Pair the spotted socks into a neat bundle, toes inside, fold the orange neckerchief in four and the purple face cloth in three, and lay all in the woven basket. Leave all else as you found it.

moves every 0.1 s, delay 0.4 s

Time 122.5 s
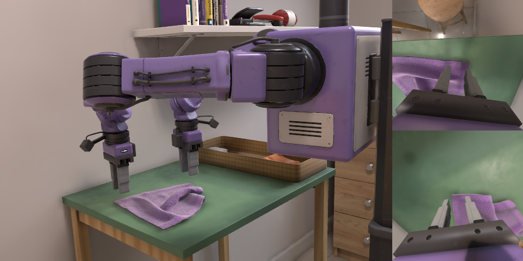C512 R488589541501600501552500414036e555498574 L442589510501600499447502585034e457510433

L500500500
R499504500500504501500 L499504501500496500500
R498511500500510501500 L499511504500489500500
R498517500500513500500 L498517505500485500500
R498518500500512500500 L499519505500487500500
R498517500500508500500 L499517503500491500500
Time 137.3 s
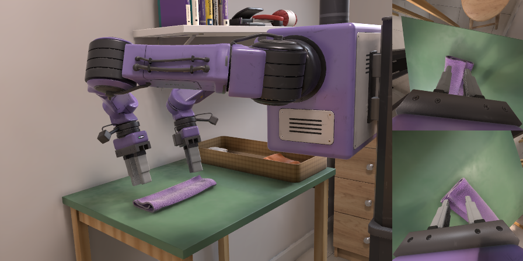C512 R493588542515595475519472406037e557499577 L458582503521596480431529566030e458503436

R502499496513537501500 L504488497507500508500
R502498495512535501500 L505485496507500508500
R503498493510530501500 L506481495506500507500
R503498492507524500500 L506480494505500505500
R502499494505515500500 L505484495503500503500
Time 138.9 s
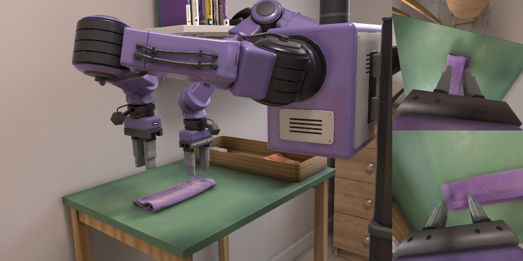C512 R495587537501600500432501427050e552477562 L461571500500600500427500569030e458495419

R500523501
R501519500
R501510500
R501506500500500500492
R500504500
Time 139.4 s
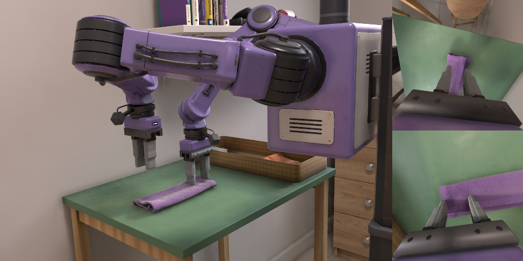C512 R494596538501600500432501427050e549482561 L461571500500600500427501569030e458495419

R501504500500500499492
hold
R502504501500500499492
R501504501 L500500501
R501504501500500499492
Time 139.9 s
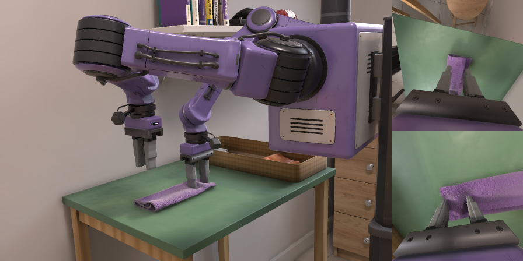C512 R494597538500600500432500427043e548483560 L461571500500600500427500569030e458495419

R501503501
R501504501500500500492
hold
R500504500500500499492
R500503500500500499500
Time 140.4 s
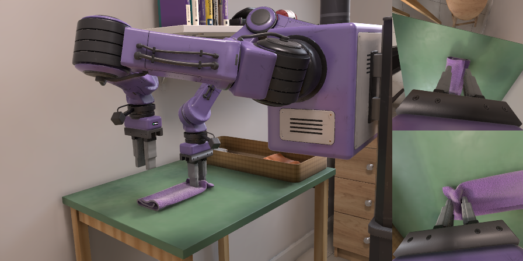C512 R494597537500600500432500427023e548483560 L461571500500600500427500569030e458495419

hold
hold
R501503500500500500493
hold
R501504500e504511513
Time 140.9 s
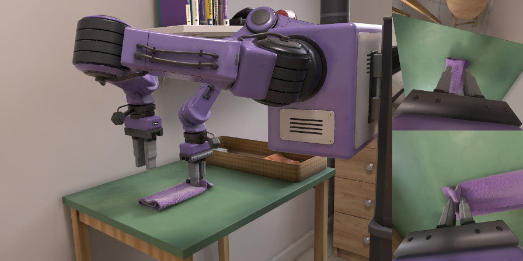C512 R494597537500600500432500427015e548483560 L461571500500600500427500569030e458495419

Re509525527
R501504500500500499494e513537536
Re516545538
Re517550535
Re518555531
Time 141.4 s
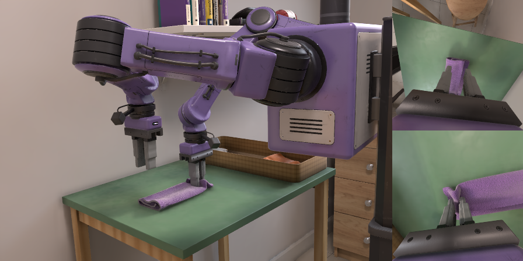C512 R494597537500600500432500427014e549483561 L461571500500600500427500569030e458495419

Re519557526 Le500501500
Re520559520
Re516547513
hold
hold
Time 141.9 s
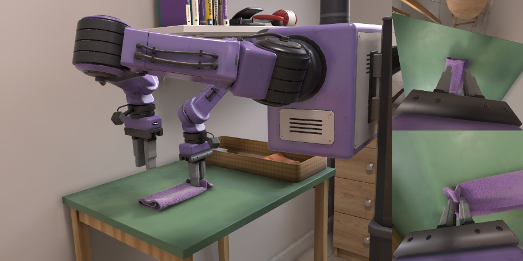C512 R494597537501600500432500427013e555499575 L461571500500600500427500569030e458495419

hold
hold
R501501502
R504491502500499500500
R508477503500498500500
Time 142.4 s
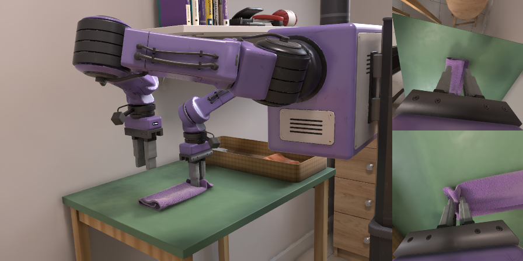C512 R494597537501600500432500427013e561515580 L461571500500600500427500569030e458495419

R512462504500496500500e513479511
R515450505500496500500e517474512
R517444505501495500500e520470513
R519443505502493501500e521469512
R522440506505487502500e522466510
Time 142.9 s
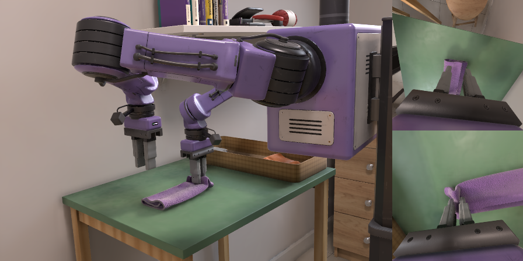C512 R495595537501600500432500426013e562513581 L461571500500600500427501569030e458496419

R525439507508482504500e526465510
R528437508511477505500e529466509
R530436509513475506500e533466508
R531436510514474506500e536468507
R532438511514474507500e540472507
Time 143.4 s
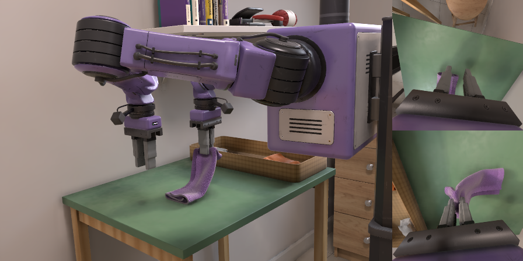C512 R503571539498600502441501419013e570502586 L461571500500600500427501569030e458495419

R532442516514473507500e545479507
R533449521514473506500e551489509
R534459529512472503500
R536469536511472499500
R537481544509471495500
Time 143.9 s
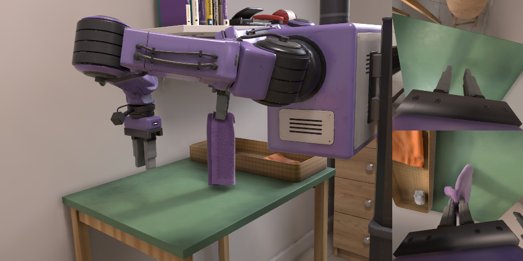C512 R515545543485597517471512405012e584489589 L461571500500600500427501569030e458495419

R537490551509471493492
R538497557509471493500
R538501560509471493500
R538503561509471492500
R538505561509471492500
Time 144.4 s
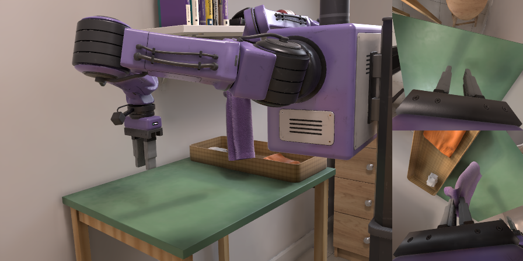C512 R529531556476594523509526404012e607489592 L461571500500600500427501569030e458496419

R536508559509471492500
R532512556508472493500
R522521546506479494500
R512529536504487496500
R501537526
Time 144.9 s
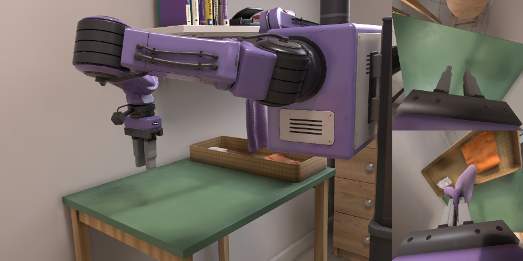C512 R545532579475594524548533419011e634502588 L461571500500600500427501569030e458496419

R493540521
R486540519499499498500
R483538520497499496500
R480536522496499495500
R478534523495499495500
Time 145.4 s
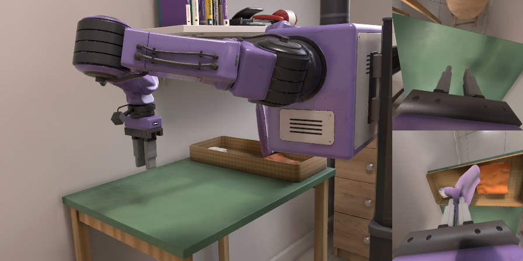C512 R552542595476594524567534434011e647509581 L461571500500600500427500569030e458496419

R477533524495500494500
R477532524494500494500
R477532524494500494500e463501515
R477532524494500494500e462504514
R477532524494500494500
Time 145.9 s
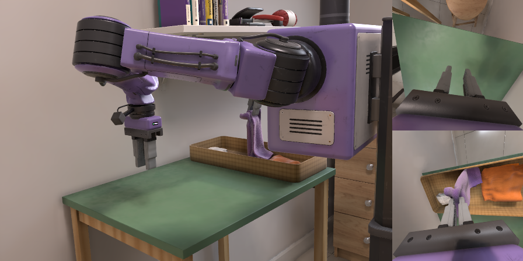C512 R545557604481596519569527433011e640508586 L461571500500600500427500569030e458495419

R477532524494500494500
R477533523495500494500
R477533523496500495500
R478534522496500495500
R478535522496500496500
